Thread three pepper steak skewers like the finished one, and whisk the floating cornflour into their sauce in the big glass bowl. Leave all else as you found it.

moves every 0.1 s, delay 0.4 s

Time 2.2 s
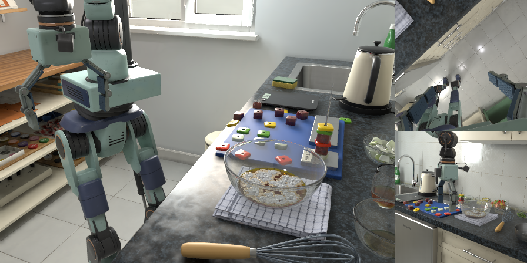C524 R436562413500600499426499432138e431453492

hold
B502502500
B509509500
B517517500
B524524500
B527528500
B529529500
B528528500
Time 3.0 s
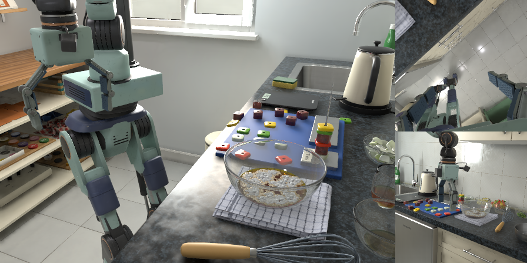C524 R439562413500600499426499432138e433453492

B524524500
B517517500
B509509500
hold
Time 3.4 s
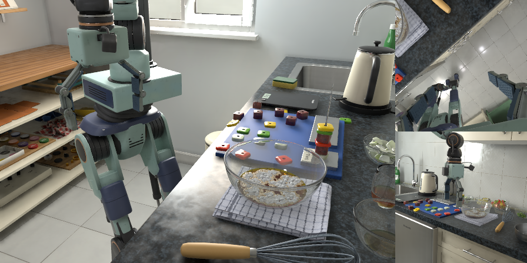C524 R457562412500600499426499432138e449453491

hold
hold
hold
hold
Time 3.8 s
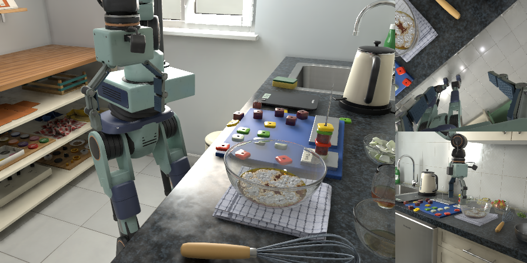C524 R467562412499600499426499432138e461453491

hold
R512498512500497500460
R525496525500494500460
R533495534500493500460
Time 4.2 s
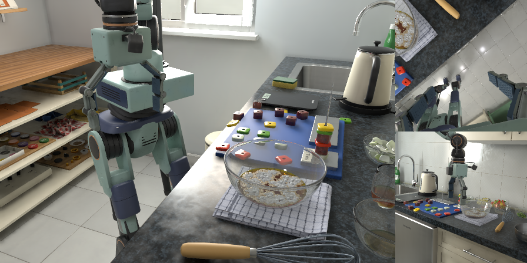C524 R466562412500600499426499432138e460453491

R535495536500492500460
R537494538501492500460
R538494539501491500460
R539494539501491500460
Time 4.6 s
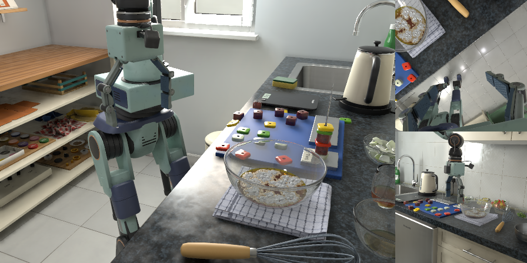C524 R473561419500600499430499428123e461451495

R539494538501491500500
R537495537501492500500
R538495538501492499500
R538494539501491499500
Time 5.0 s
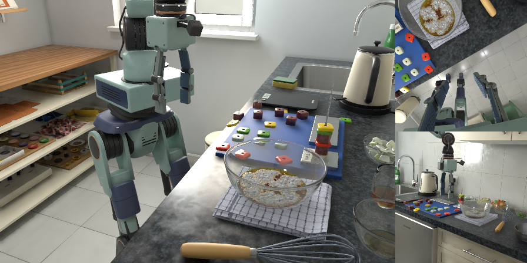C524 R490559436500600499441499420065e463448507

R538495539501491500500
R538496538501494500500
R538497537501496499500
R537498537501497499500
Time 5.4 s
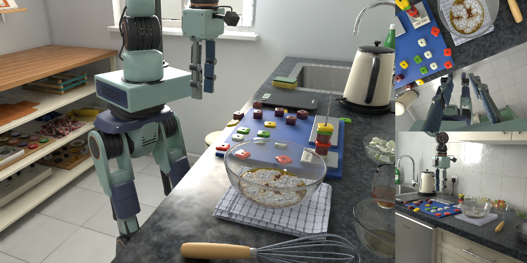C524 R507556452500600499451499413047e464446517

R537499537
R534500533
R528500528
R516500516
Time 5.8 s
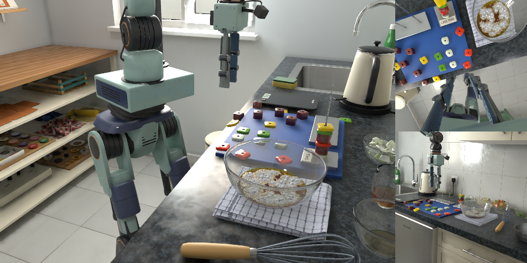C524 R524554469500600499459499409047e465446521

R506500506
hold
hold
hold
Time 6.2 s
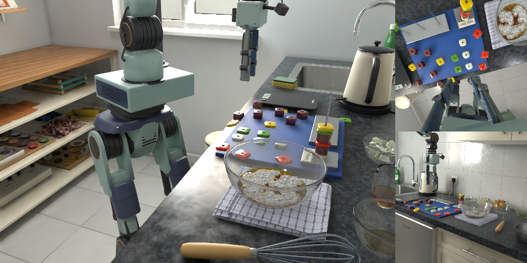C524 R538554483500600499460499408047e468446519

hold
hold
R499500500
hold
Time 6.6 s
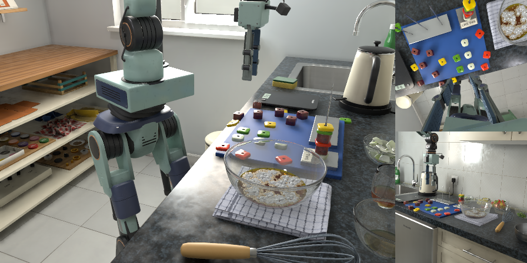C524 R539554483500600500460500408047e468447519

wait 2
R507510492
R514521485500501500500
R519528480
R520531478
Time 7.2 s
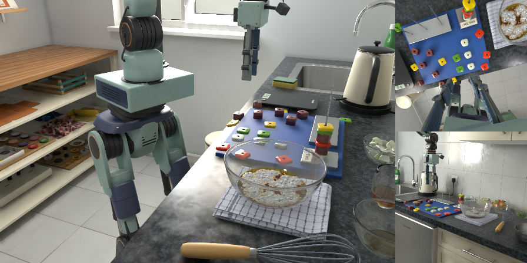C524 R539554483500600500460500408047e468447519

R522532477
R523533476499501499500
R523534476e525520468
R521533477
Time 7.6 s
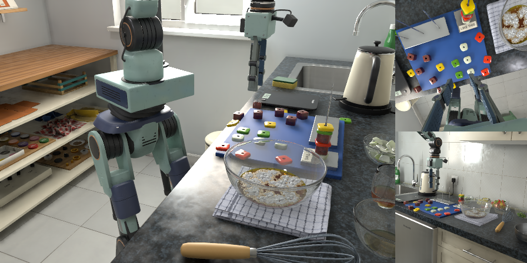C524 R544562478500600500459500409047e475449510

R518531480
R514525486499501499500
R507516492
R503507497
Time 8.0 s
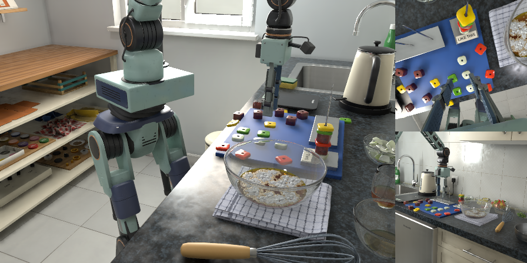C524 R554577467500600500459500409047e488457496

R501501499
R500500500
hold
hold
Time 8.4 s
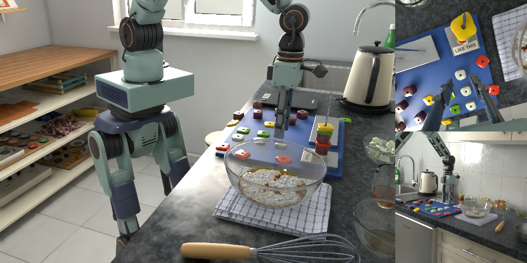C524 R560588460500600500458500409047e496464487

R500510500
R501519500
R501523500
R500519501
R499511501
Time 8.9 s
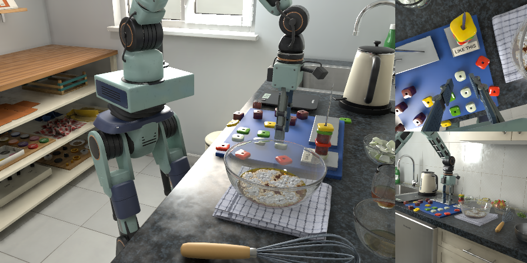C524 R560588460501600499458500409047e496464487

hold
R500501499500500500482
hold
hold
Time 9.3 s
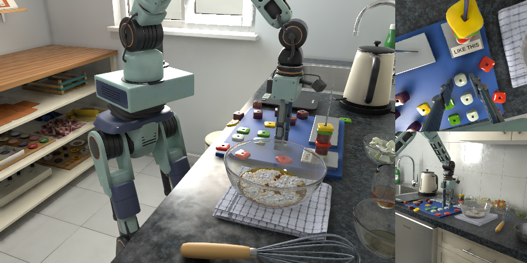C524 R560597460500600500458500409047e500468485

hold
hold
hold
R500498501
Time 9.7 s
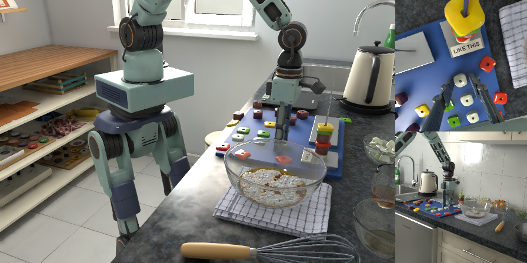C524 R560598460500600499458499409042e500468484

R501485502
R504470503
R512464511
R520464519
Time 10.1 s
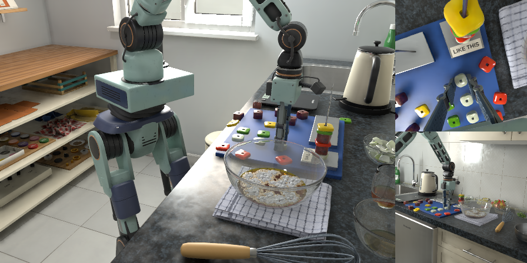C524 R560598460500600499458500409032e500468484

R525465523500499500500
R526467525
R528467526500498500500
R528468525
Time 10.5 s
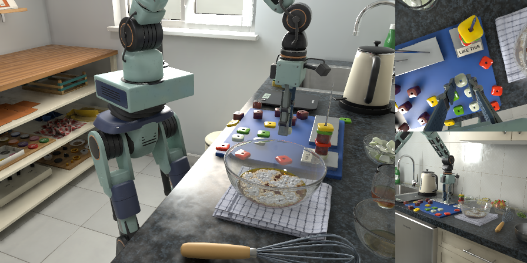C524 R563585464501600499458500409032e497464488

R527471525
R528474527501499500500
R532483530
R535492533500499500500
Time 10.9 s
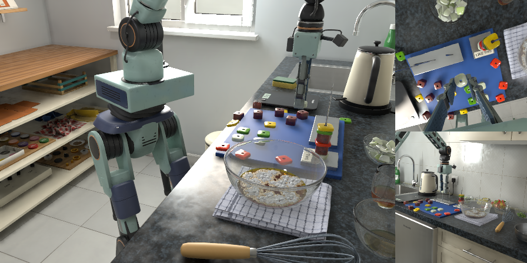C524 R574572473501600499459500409032e498462495

R535499533
R535501533500499499500
R532502530500499499500
R527502526
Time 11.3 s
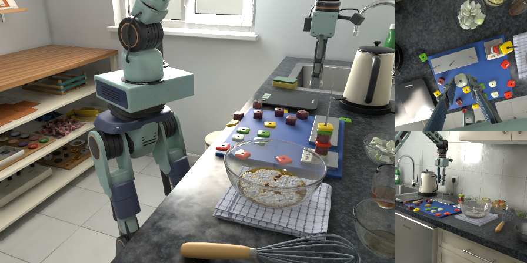C524 R589560487501600500460500408032e504464499

R515503514
R505503504
R500502499
R500502499
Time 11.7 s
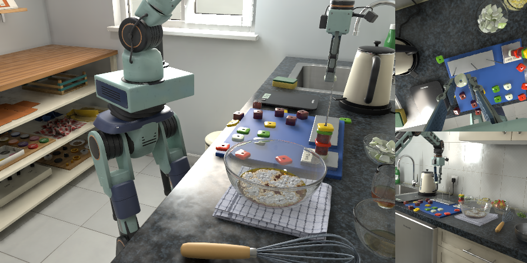C524 R604560501500600499462499408032e516471504

R500502500
hold
hold
hold
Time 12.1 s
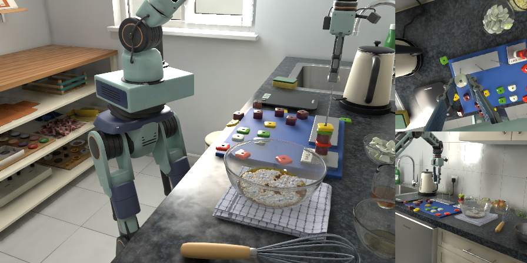C524 R606562503501600499462500408032e520474505

R500505501
R501510502
R501515502
R500520501e504505495
R499530500
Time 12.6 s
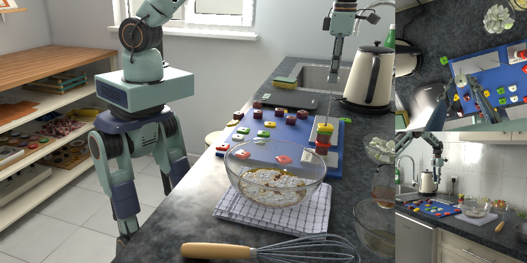C524 R606562503501600499462500408032e520474505

R500539500
R500543500
R500542500
R500535500
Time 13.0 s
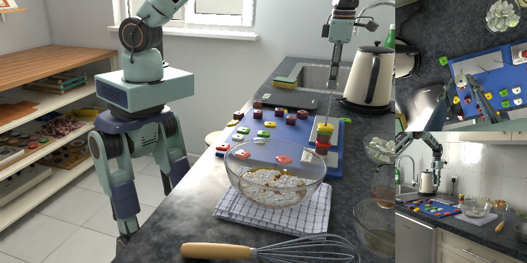C524 R607568504501600499462500408032e521476504

R500527500
R500516500
R500507500500500500516
hold
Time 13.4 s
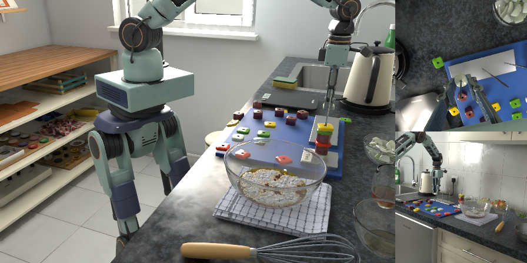C524 R607587504501600499462500408032e526482503

R499501500
hold
hold
hold
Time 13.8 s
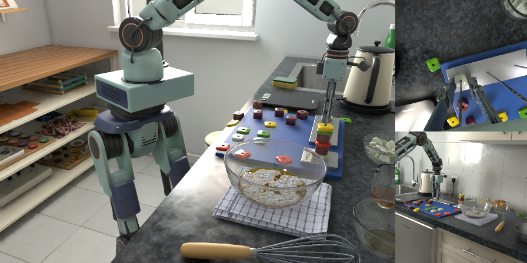C524 R607595504501600499462500408032e528485502

hold
hold
hold
hold
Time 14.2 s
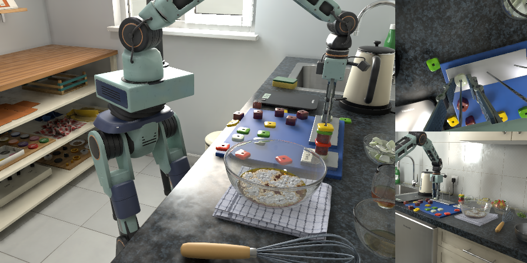C524 R607595504501600499462500408038e528485502

R490494504
R479487508
R470480509
R464479506500501500500
R461483497500504500500
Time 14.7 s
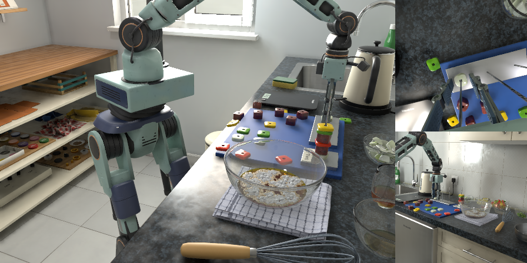C524 R607595504501600499462500408048e528485502

R460489489500506501500
R465498487501506501500
R474506489501504501500
R486507494500502501500
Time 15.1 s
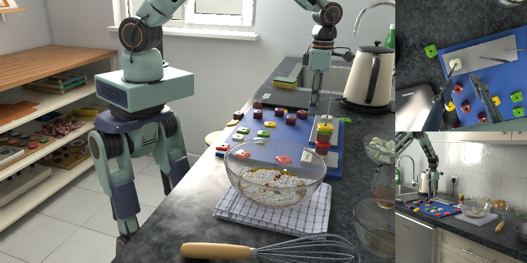C524 R594587507502600499461500408048e518473504

R495504498
hold
hold
hold
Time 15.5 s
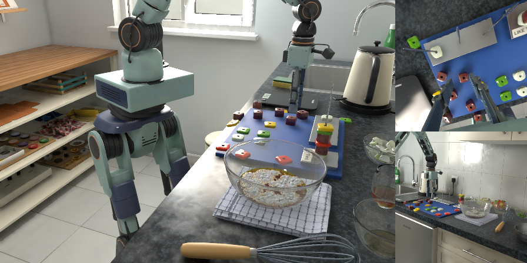C524 R579586503501600500454500411048e507464504

R500510500
R500519500
R500522500
R500520500
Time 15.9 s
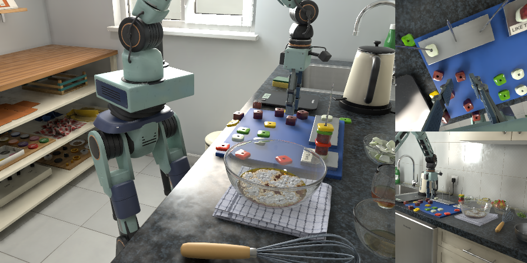C524 R577587502501600499453500412048e507464504

R500512500
hold
hold
R500500500500500500478
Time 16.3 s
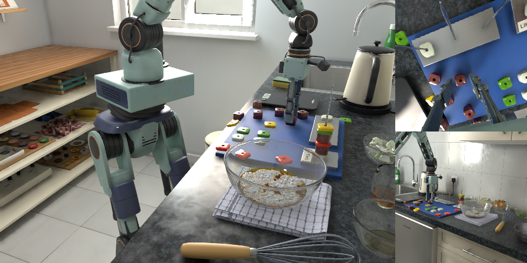C524 R578595502501600500453500412048e511467503

R500500500
hold
hold
hold
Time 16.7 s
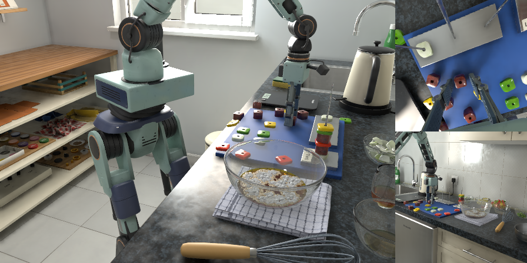C524 R577597502501600499453500411048e512468502

hold
R500497500
R502482500
R504466500
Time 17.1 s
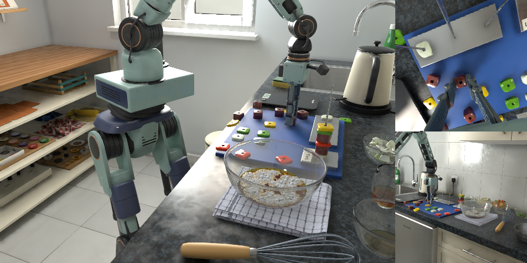C524 R577597502501600499453500411028e512468502

R511457501500498500500e487490501
R520452501500497500500
R525452501500497500500
R527453502500497500500
R532458502500497500500
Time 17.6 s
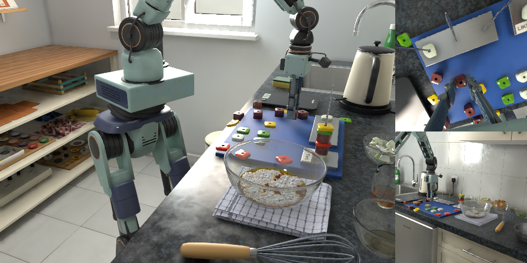C524 R578589502501600499453500412028e509465503

R537470502500497501500
R541485502500497501500
R539498502500498500500
R525504502
